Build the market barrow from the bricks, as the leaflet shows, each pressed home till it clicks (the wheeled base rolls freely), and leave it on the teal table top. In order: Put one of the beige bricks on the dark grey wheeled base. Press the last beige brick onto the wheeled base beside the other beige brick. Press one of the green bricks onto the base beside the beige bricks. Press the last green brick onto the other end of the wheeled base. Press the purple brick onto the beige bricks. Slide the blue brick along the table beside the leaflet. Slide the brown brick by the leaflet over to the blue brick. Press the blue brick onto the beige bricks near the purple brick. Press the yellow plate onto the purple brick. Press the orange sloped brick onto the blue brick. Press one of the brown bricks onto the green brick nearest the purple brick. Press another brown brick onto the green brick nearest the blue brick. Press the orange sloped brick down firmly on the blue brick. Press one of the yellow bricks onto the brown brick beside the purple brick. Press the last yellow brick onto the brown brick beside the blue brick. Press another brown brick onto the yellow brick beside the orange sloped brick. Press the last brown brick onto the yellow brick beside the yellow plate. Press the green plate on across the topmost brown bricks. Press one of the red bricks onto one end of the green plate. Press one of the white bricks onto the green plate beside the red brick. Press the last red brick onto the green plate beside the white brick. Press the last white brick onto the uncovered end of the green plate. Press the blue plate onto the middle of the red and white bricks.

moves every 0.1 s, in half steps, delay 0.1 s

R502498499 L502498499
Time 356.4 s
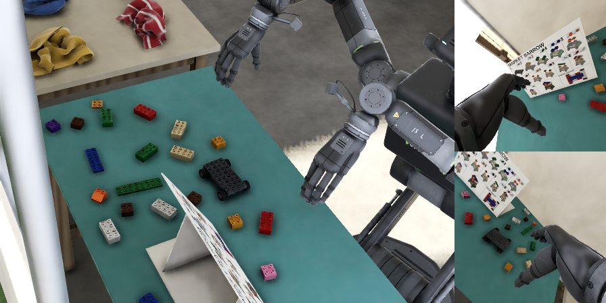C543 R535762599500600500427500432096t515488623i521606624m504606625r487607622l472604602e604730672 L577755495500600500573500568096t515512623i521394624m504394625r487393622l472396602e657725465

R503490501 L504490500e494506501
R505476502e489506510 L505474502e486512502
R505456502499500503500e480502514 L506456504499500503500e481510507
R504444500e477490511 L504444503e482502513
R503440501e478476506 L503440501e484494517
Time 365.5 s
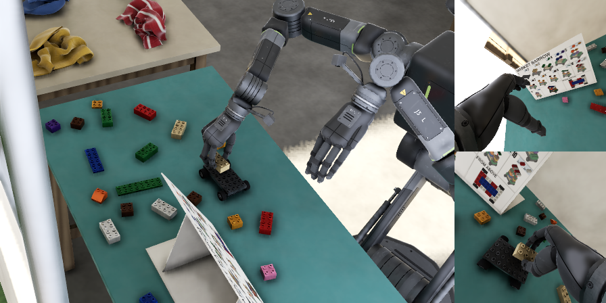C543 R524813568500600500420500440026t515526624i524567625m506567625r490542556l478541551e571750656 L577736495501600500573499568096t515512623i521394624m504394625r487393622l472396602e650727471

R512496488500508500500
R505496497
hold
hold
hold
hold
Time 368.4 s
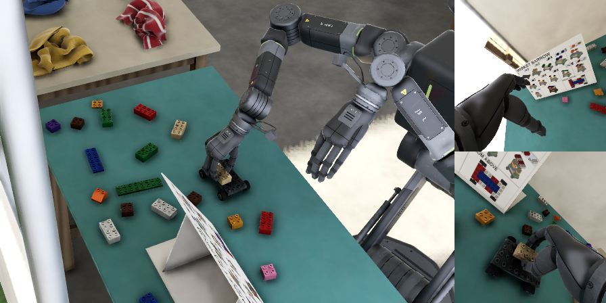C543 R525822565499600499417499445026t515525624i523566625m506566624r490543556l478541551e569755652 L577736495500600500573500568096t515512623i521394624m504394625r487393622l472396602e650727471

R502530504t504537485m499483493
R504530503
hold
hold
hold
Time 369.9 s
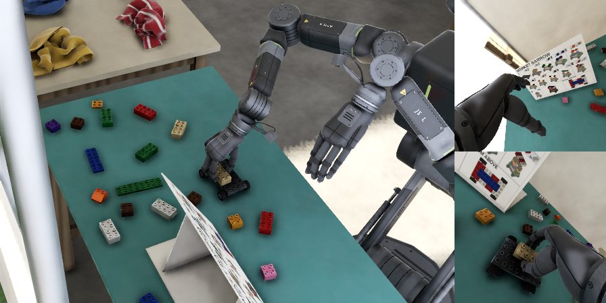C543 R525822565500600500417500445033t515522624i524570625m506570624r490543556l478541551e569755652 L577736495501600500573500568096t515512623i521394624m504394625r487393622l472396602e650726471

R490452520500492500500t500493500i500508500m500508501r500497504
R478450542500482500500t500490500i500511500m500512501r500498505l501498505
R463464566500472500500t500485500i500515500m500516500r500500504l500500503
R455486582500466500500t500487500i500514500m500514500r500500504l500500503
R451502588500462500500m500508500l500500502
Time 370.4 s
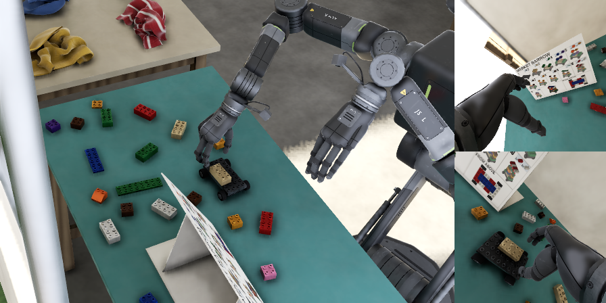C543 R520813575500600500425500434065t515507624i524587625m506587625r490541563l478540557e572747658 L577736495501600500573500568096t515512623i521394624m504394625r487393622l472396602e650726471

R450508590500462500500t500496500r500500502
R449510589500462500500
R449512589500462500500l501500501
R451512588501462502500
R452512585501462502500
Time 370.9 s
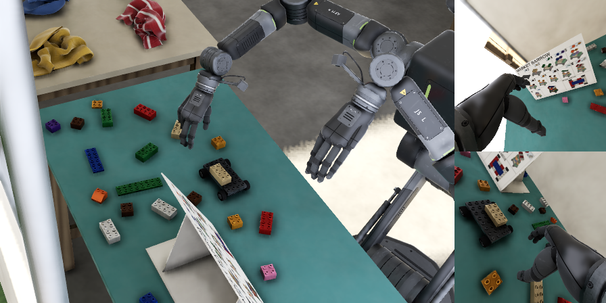C543 R506816598501600501450501413077t515501624i524593625m506593625r490541566l479540559e576742662 L577736495501600500573500568096t515512623i521394624m504394625r487393622l472396602e650727471

R455510582498464501500
R457510576498466501500l500499500
R466508563500472500500
R474506548501478502500
R487502528503488501500
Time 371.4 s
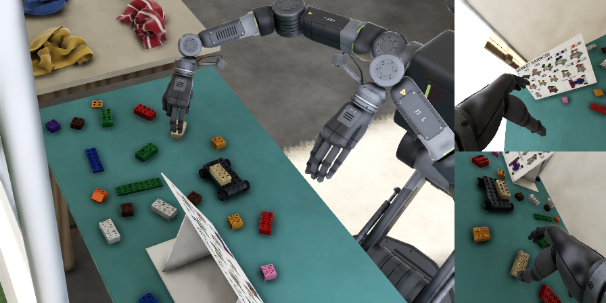C543 R496819615500600499474500404077t515501624i524593625m506593625r490541566l479539559e571750657 L576736495501600500573500568096t515512623i521394624m504394625r487393622l472396602e650727470

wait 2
R504496498500500500500
hold
R502496499
hold
R503504501
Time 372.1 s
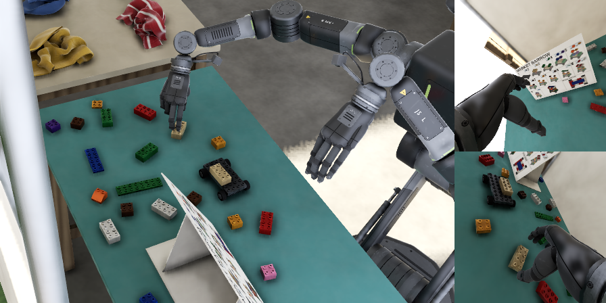C543 R494820619500600500479500402077t515501624i524593625m506593625r490541566l479539559e570752654 L576736495501600500573500568096t515512623i521394624m504394625r487393622l472396602e650727470

R503520501
R503534501
R504542498e492516484
R504538500
R503526501
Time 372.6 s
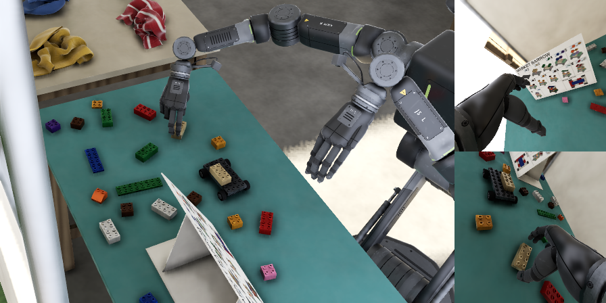C543 R494826619500600500479500402077t515501624i524593625m506593625r490541566l479539559e569755652 L576736495501600500573500568096t515512623i521394624m504394625r487393622l472396602e650727470

R503514501
R502504499
hold
hold
R504496500t500506500i500494500m500495500
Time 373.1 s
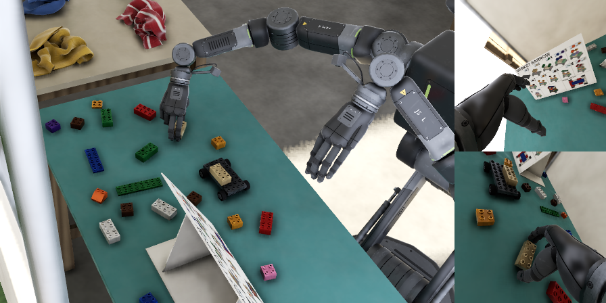C543 R494830619500600500479500402077t515501624i524593625m506593625r490541566l479539559e568757650 L576736495501600500573500568096t515512623i521394624m504394625r487393622l472396602e650727470

hold
Rt500506500i500494500m500495500
Rt500505500i500494500m500495500
Rt500505500i500494500m500495500
Rt500505500i500494500m500495500
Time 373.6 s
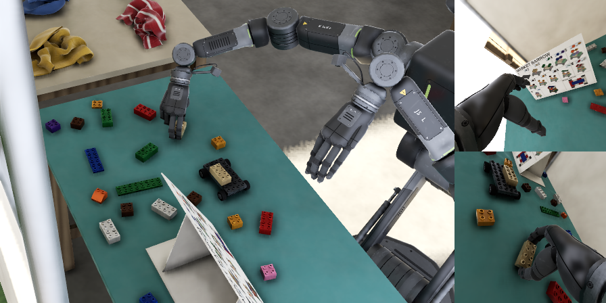C543 R494830619500600500479500402062t515508624i524584625m506585625r490541566l479539559e568757650 L576736495501600500573500568096t515512623i521394624m504394625r487393622l472396602e650727470

Rt500500501i499500500m500499500
Rt500510500i499496500m500497499r500500499
Rt501520498i499491499m500492498r500500497l500500498
Rt502527496i499487499m500489498l501500497
R504486498m500488498r500500497
R505466497t502526496i499486499m500487498r500500497l501501497
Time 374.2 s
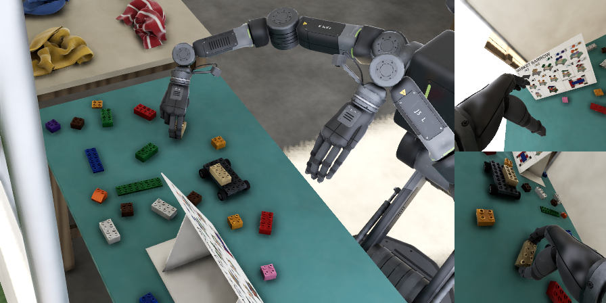C543 R494830619500600500479500402058t515510624i524583625m506583625r490540563l479539557e568757650 L576736495501600500573500568096t515512623i521394624m504394625r487393622l472396602e650727470

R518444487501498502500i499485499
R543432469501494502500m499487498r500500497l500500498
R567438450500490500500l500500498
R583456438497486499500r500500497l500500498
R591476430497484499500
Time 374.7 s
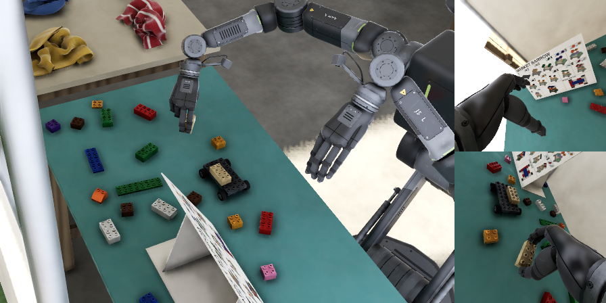C543 R503818612500600501484501401058t515510625i524583625m506583625r491540559l479539553e573747659 L577736495501600500573500568096t515512623i521394624m504394625r487393622l472396602e650727470

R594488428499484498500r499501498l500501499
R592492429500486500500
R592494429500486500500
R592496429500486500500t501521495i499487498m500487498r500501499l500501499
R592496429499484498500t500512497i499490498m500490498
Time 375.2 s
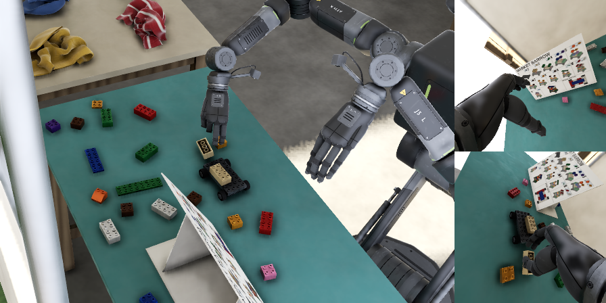C543 R523815596499600501496501400024t517532622i523570624m506572623r490541557l479540552e578739664 L577736495501600500573499568096t515512623i521394624m504394625r487393622l472396602e650727470

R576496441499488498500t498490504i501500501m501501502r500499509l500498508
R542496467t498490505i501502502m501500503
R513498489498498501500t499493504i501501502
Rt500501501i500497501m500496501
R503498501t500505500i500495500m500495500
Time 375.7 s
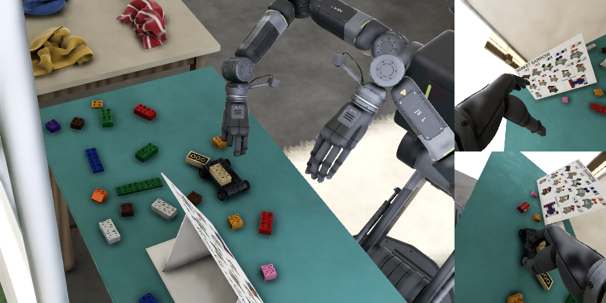C543 R538815584499600500504500400019t515531624i523565625m507566625r490540566l478539560e578738665 L577736495501600500573500568096t515512623i521394624m504394625r487393622l472396602e650727471

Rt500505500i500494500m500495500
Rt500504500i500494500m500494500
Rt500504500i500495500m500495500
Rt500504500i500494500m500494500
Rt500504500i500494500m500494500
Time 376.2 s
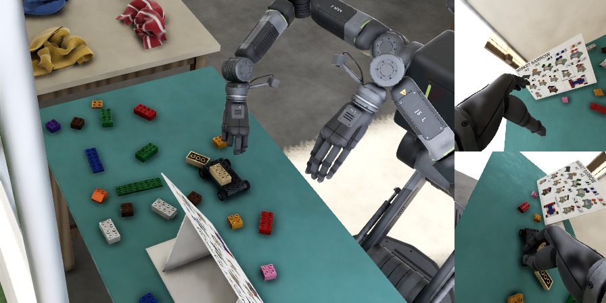C543 R538815585500600500504500400004t515537624i523557626m507557626r490540566l478539560e578738665 L577736495501600500573500568096t515512623i521394624m504394625r487393622l472396602e650727471

Rt500504500i500494500m500495500
Rt500500501i501501501m499496499
Rt499485503i501518503m499490489
Rt499468503i497537502m499486471
Rt501462500i494545498m499492459
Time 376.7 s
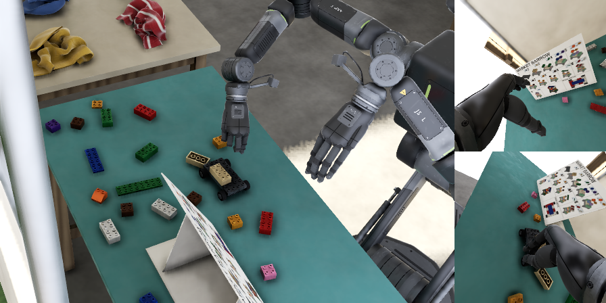C543 R538815585500600500504500400006t515532627i524561628m506545618r490540566l478539560e578738665 L577736495501600500573500568096t515512623i521394624m504394625r487393622l472396602e650727471

Rt501463495i492536495m501502464
Ri495521495m501504482
Rt500487497i497511497
Ri498505498m501501497
hold
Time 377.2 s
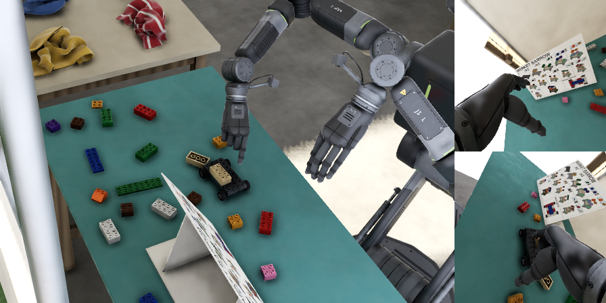C543 R538815585500600500504500400070t515488623i516604624m506542577r490540566l478539560e578738665 L577736495501600500573500568096t515512623i521394624m504394625r487393622l472396602e650727471

Rm500501498
Rt500501500i500499500
R488498499497506493500t500506501i500494501
R467498500494516483500t499511501i500489500
R445500502492524473500t500515501i500492500
R431502504490530465500t500513500i500495498
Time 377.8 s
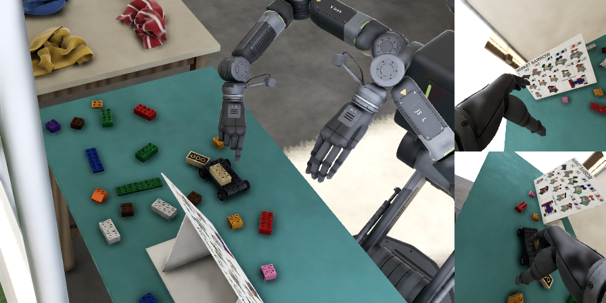C543 R535815585505600498499498400060t515494624i515595627m506544574r490540566l478539560e577740664 L577736495500600500573500568096t515512623i521394624m504394625r487393622l472396602e650727471

R422504504490534460500t500512500i500493499
R419506503491534458500t500512500i500490500
R424510503494532459500t500502500i500498500
R433514503495530462500t500510500i500490500m500500499r500500499l501501499
R444518503498524468500t500501500i500497500m501500500r500500501l501500500
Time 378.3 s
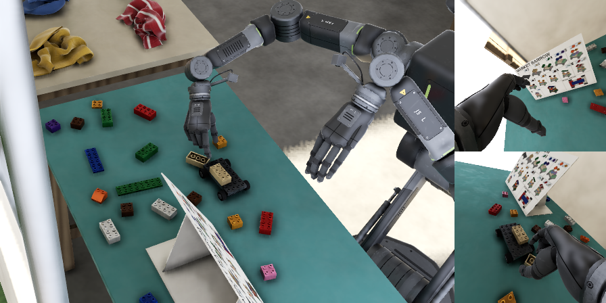C543 R517817585536592484471495405035t515513624i515583626m506544574r490540566l478539560e569754653 L576736495501600500573500568096t515512623i521394624m504394625r487393622l472396602e650727470

R459524502500516476500t500503500i500495500r500500501
R479520501502510486500t500505499i500493499r500500501
R494510501t500499500i500499500m499500500
R501500502t499500500i500501500m499500500
Rt500499500
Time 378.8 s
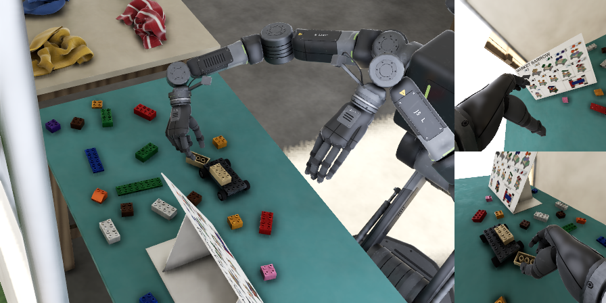C543 R508821585550584478458501409026t515518624i515574625m507543574r490540566l479539560e564763640 L576736495501600500573499568096t515512623i521394624m504394625r487393622l472396602e650727470

hold
R503502501
R505516502
R507532505500502500500
R506540504
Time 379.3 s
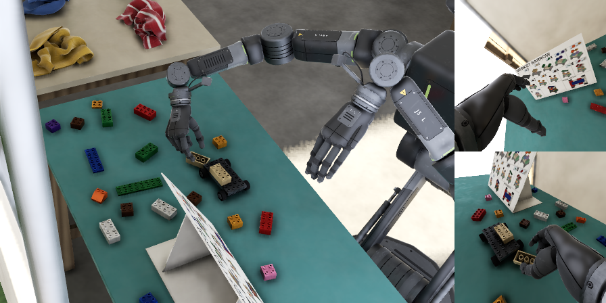C543 R508822586550584478458501409028t515517624i515577625m506543574r490540566l479539560e564763639 L576736495501600500573500568096t515512623i521394624m504394625r487393622l472396602e650727470

R505538502
R504530500
R504518498t500504500i500496500
R502508499t500505500i500495500
Ri500495500
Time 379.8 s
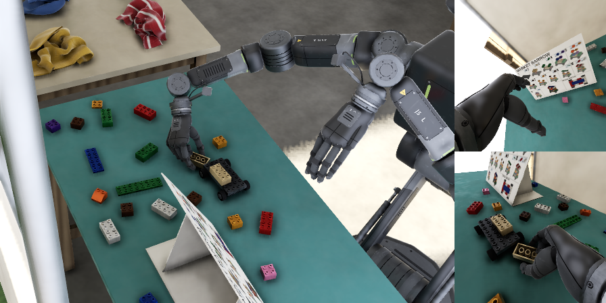C543 R509832586550584477457501410027t515518624i515576625m506543574r490540566l479539560e564768637 L576736495501600500573500568096t515512623i521394624m504394625r487393622l472396602e650727470

Rt500504500i500495500
Rt500503500
Rt500503500i500495500
Rt499503500i499495500
Rt499504500i499494500
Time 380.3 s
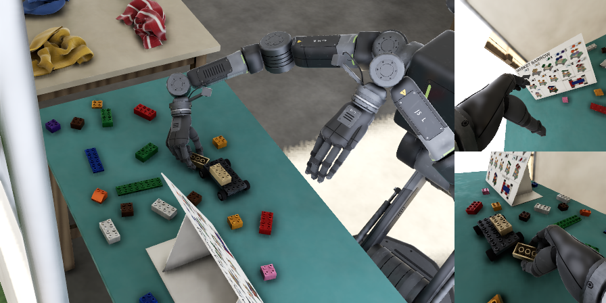C543 R508832586549584477457501410019t516524624i516573626m506543574r490540566l479539560e564768636 L577736495501600500573500568096t515512623i521394624m504394625r487393622l472396602e650727471

Ri500493499
Rt500504500i500492499
Rt501504499i501492498r500500499
Rt501512497i502485496m500500497r500500497l500500498
Rt502520494i503478493
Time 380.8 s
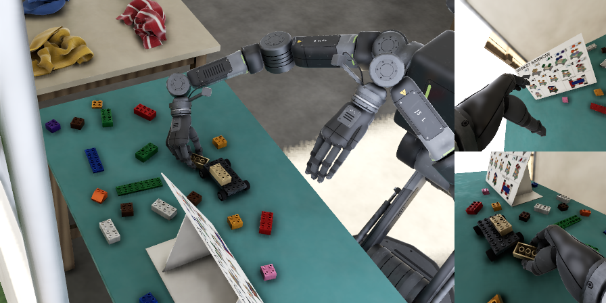C543 R508832586549584477457501410015t515527625i515570626m506543574r490540566l479539560e564768636 L577736495501600500573500568096t515512623i521394624m504394625r487393622l472396602e650727471

Rt501521493i502478493m500500497r500500497l501500497
R504494500m500500497r500500497
R504480500m500500497r500500497l501501497
R504460503502500504500t502519494i504479494m500500497r500500497
R503436505503500510500t501513497i503486497m500500497r500500497l500500498
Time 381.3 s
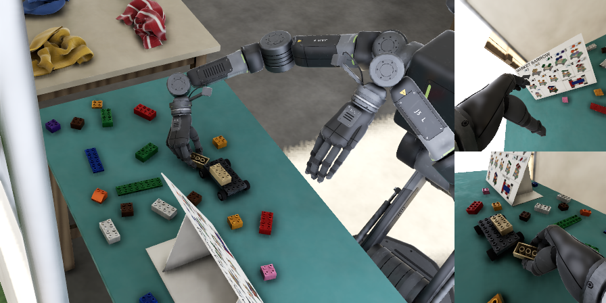C543 R509831586550584478457501410013t515528624i515568625m506544569r490540561l479539556e564767637 L576736495501600500573500568096t515512623i521394624m504394625r487393622l472396602e650727471

R503430512510500520500t500508498i501490498m500500497r500501497l500500498e512442558
R502446519517500536500m500500497l500500498
R500466524522500551500i501490498m500500497r500501498l500501498
R500484529526500559500m500501498
R500492529527500560500
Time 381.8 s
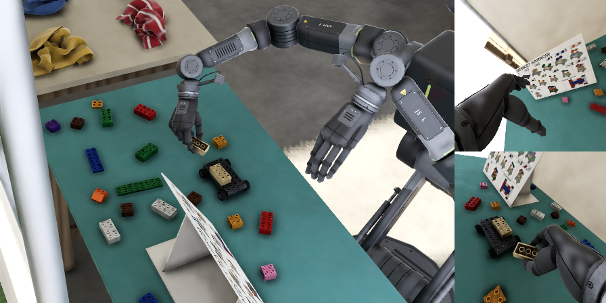C543 R507819590528595488457501410014t515527624i515569625m506544564r490541558l479540552e569754652 L577736495501600500573500568096t515512623i521394624m504394625r487393622l472396602e650727470

R502498528527500560500m500501499r499501499l500501499
R501500526525500557500
R501500521522498550500
R502500519520498541500
R501500517518500538500
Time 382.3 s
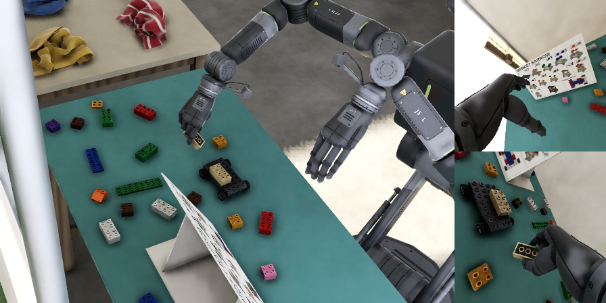C543 R505819598480598510457500410015t515527624i515569626m506545563r490542556l478541551e577741663 L577736495501600500573500568096t515512623i521394624m504394625r487393622l472396602e650727470

R501502517517500536500
R501502515516498534500
R499502516516498534500
R500502518515500537500
R498502519517500541500
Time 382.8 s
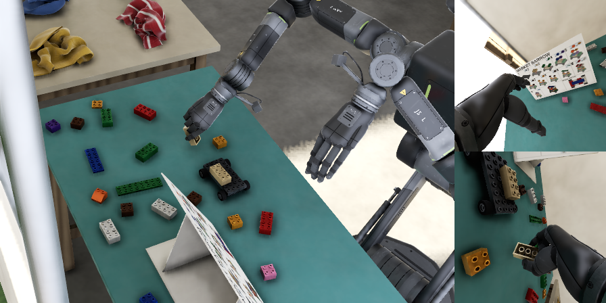C543 R504820602452585523458500409015t515527624i515569626m506545563r490542556l478541551e579738665 L577736495501600500573500568096t515512623i521394624m504394625r487393622l472396602e650727471

R498502519518500542500t501510498r500501499l500501500
R497508517520500541500
R497514517519500540500
R499522512513500527500
R500526504t501509498
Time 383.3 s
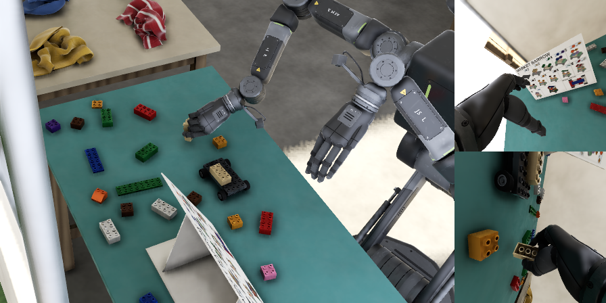C543 R502821607429562534457500410015t515527624i515569626m506545563r490543556l478542551e578741665 L577736495501600500573500568096t515512623i521394624m504394625r487393622l472396602e650727471

R500524500502500504500
R502518499
R504510500
hold
hold
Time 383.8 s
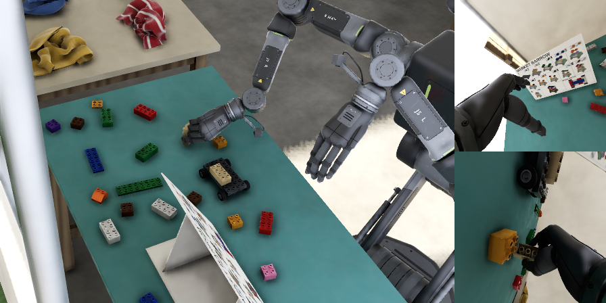C543 R502827608424554536457500410015t515527624i515569626m506545563r490543556l478542551e576745663 L576736495501600500573500568096t515512623i521394624m504394625r487393622l472396602e650727471

R502498499
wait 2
Ri501491498
R503498501t500504499i500496499
Rt500499500i500501500
R503496501t500499500
Rt500498500i500501500
R502492499t500498500i500502500
R502478499t500496500i500504500
R502460499498500501500t500497500i500502500m500499504r500499504l501498502
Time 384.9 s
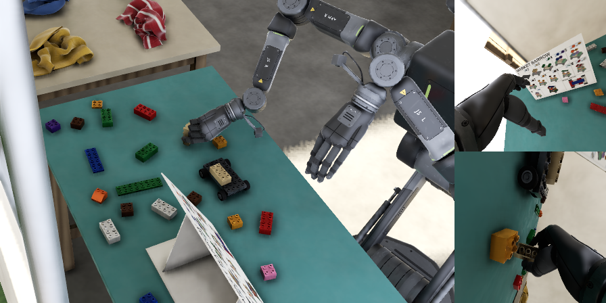C543 R502827609424554536457500410018t515525624i515571626m506545563r490543556l478542551e577744663 L577736495501600500573500568096t515512623i521394624m504394625r487393622l472396602e650727471

R504438500496500497500t500493500i500505500m500499506l500499503
R508428503495500489500i500503500m500500506r500498507l501498505
R517438507485500469500m500500506l500499503
R526458512475500452500m500500505r500500503
R528476511474500450500m500500504r500500502l500500502
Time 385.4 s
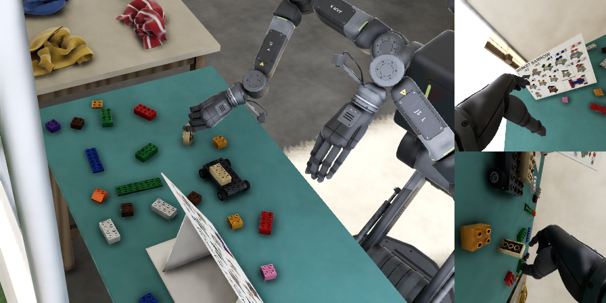C543 R504814609430563533457500410028t514517624i515577626m506544570r490540563l478540556e582735668 L577736495501600500573500568096t515512623i521394624m504394625r487393622l472396602e650727471

R522486509477500456500r500500502
R520494508478500459500r500500502
R517496507481502465500m500500501r500500502l501500502
R516496506484502470500
R513498505485502474500
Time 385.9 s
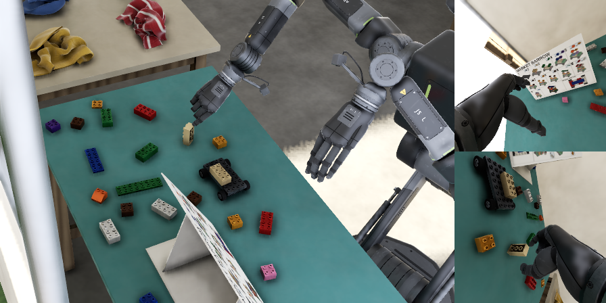C543 R510812611459589518457498410029t515517624i515577626m506544574r490541565l478540558e584720666 L577736495501600500573500568096t515512623i521394624m504394625r487393622l472396602e650727471

R512498503485502474500l500499501e460428417
R515502504483500468500e457442410
R522504509478500455500e452462405
R528504513473500444500
R531506514471500439500
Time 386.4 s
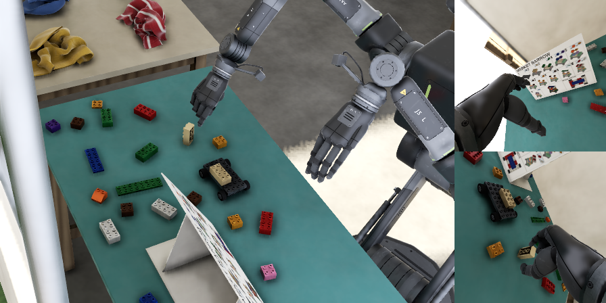C543 R514813612484599504455496411029t514517624i515577626m506544574r490540566l478539560e574704646 L577736495500600500573500568096t515512623i521394624m504394625r487393622l472396602e650727471

R531506514471502439500
R532508516470502437500
R531508514471502439500
R529508515472500442500
R528508511475500448500
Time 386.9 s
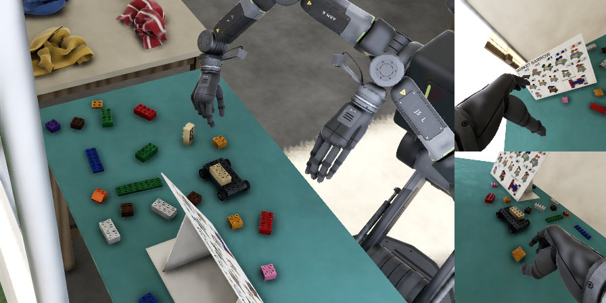C543 R523815614536591479453498412029t515517624i515577626m506544574r490540566l478539560e564715637 L576736495501600500573500568096t515512623i521394624m504394625r487393622l472396602e650727471

R524506508480502459500
R519502507485502469500e495562518
hold
hold
hold
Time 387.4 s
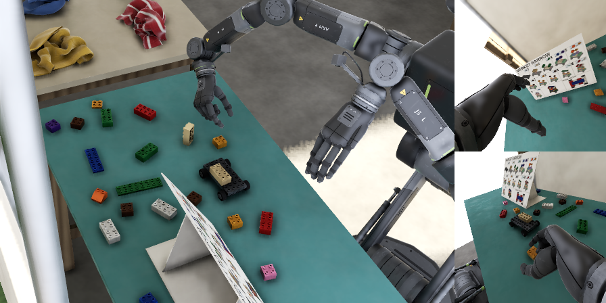C543 R528816616562571466452500412029t515517624i515577626m506544574r490540566l478539560e561731641 L576736495501600500573500568096t515512623i521394624m504394625r487393622l472396602e650726470

hold
hold
hold
B505495502
B514484507
B524472512
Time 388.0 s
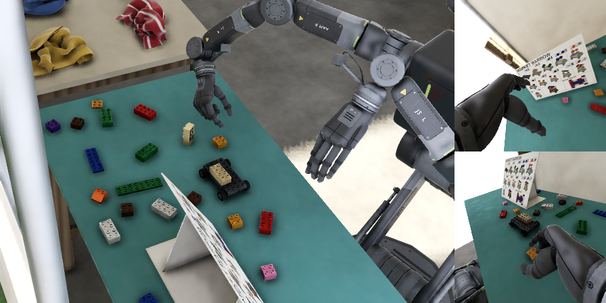C543 R527815616562571467453500412029t515517624i515577626m506544574r490540566l478539560e560731640 L576736495500600500573500569096t515512623i521394624m504394625r487393622l472396602e649727470

R491506500499500498500 B530465515
B533463515
B529468513
B520477510
B508490505
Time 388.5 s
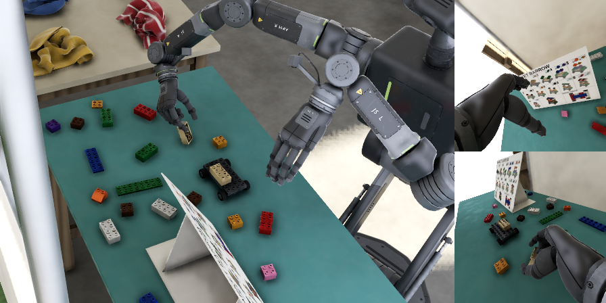C543 R502817611564570469457500410029t514517624i515577626m506544574r490540566l478539560e535732637 L555737493501600500570499572096t515512623i521394624m504394625r487393622l472396602e632726471

hold
hold
hold
hold
hold
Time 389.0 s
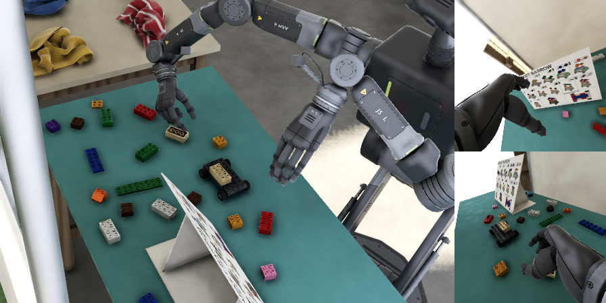C543 R501815609563571470458499409029t515517624i515577626m506544574r490540566l478539560e531731636 L556736492500600500569500573096t515512623i521394624m504394625r487393622l472396602e630727471

R500500500
hold
hold
hold
hold
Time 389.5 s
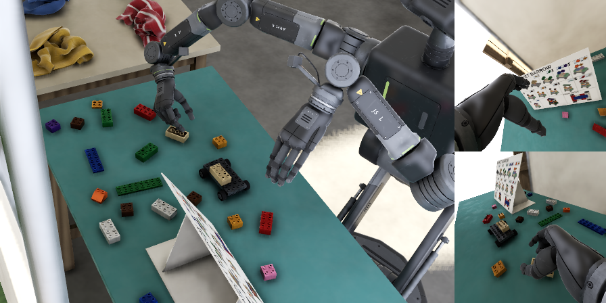C543 R499816609564571470458500409029t515517624i515577626m506544574r490540566l478539560e531731636 L555736492500600500569500572096t515512623i521394624m504394625r487393622l472396602e630727471

R503502501500510500500e509500518
R504506503501520502500e517494536
R504508505501526502500
R504510505501526502500
R501510502500526500500
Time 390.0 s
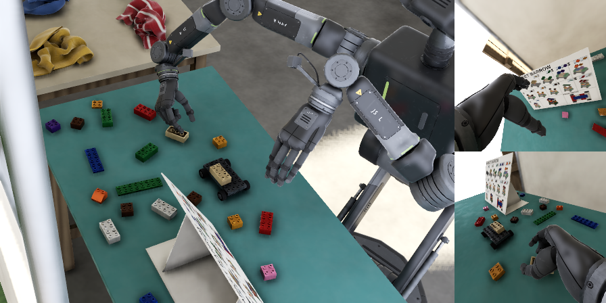C543 R499818610559571462446500416029t515517624i515577626m506544574r490540566l478539560e533730641 L555736492501600500569500572096t515512623i521394624m504394625r487393622l472396602e629727471

R501512502499524498500
R503522501
R504532500500506500500e509532523
R503532501e509536524
R503520501t500503500i500496499e508528521
